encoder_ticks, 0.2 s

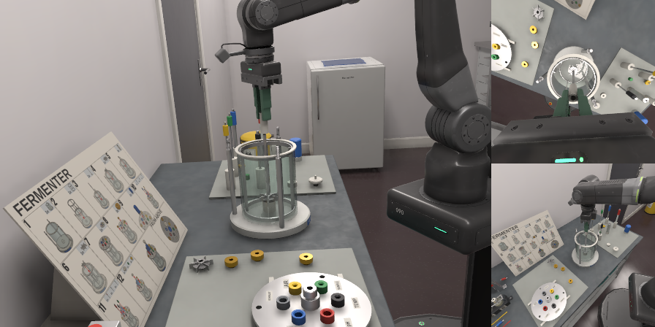R joints 16 23 79 0 78 -15, 491 -188 275, 0 1 -100, -1 -100 -1, 16. Torso joints 447. Base. Camera 985 719 512, -41 -85 -32, -89 46 -8
2226,2313,2942,2052,2941,1878,16,447,0,0,2048

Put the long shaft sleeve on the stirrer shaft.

2227,2319,2956,2052,2920,1877,10,447,0,0,2048
